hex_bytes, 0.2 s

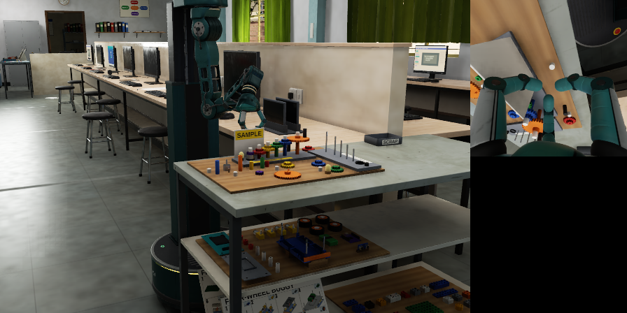R 58 367 1895, 6 99 -9, 46 5 89, 23, tips 0 -20 136, 17 10 136, -17 10 136. Base. Camera 1241, 0 24 97, 100 0 0

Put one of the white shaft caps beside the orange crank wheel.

81881091478B8D37F6D70800800800800800800800800800800800800
